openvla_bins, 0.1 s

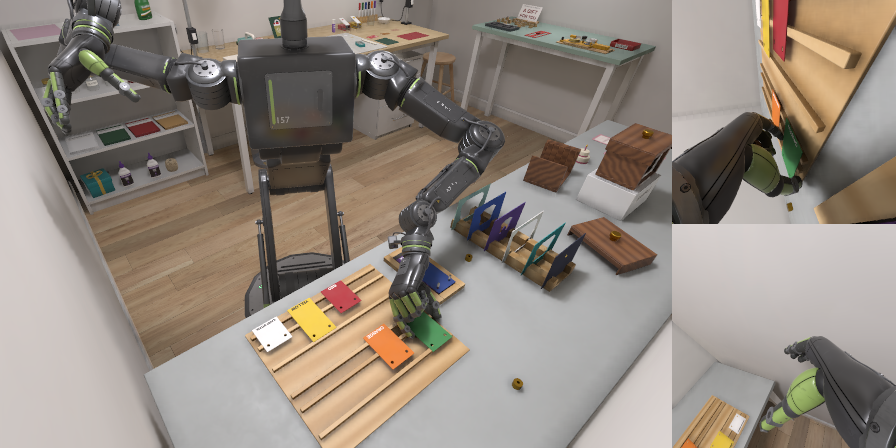R -404 -199 672, 56 83 0, -71 49 -50, 96, tips 15 -12 123, 21 106 124, 4 106 125, -13 107 122, -28 104 102. L 179 203 808, 46 88 -6, 79 -39 47, 42, tips 15 -8 124, 15 -86 126, 6 -44 74, -9 -40 66, -21 -39 59. Base. Camera 683, 1 -77 -63

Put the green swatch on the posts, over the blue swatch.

128 128 128 128 128 128 255 128 128 128 128 128 128 128 128 128 128 128 128 128 128 128 128 128 128 128 128 128 96 128 127 128 128 128 128 128 128 128 128 128 128 128 128 128 128 128 128
